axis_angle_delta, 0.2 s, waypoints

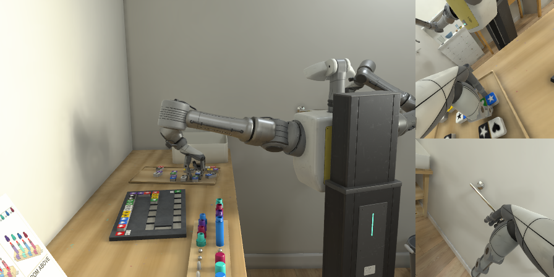R 547 -423 1061, 0 0 -100, 100 0 0, 104, tips 9 -10 133, 25 112 135, 7 113 135, -11 113 131. L 417 457 824, 0 0 -100, 37 93 0, 11, tips 15 -30 134, 17 -68 135, 7 -47 79, -11 -44 70. Base. Camera -1227 911 1349, 93 -29 -20, -30 -95 -2

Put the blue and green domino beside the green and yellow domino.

right position: 0.0 0.0 0.0; rotation: 0.20 -0.98 -0.09 0.1
left position: 0.0 0.0 0.2; gripper: 0.0; thumb: 0.1 -1.7 -0.4; index: 0.2 1.4 -0.4; middle: 0.0 0.0 -0.3; ring: 0.0 0.0 -0.3
base: 0.0 0.0 0.0
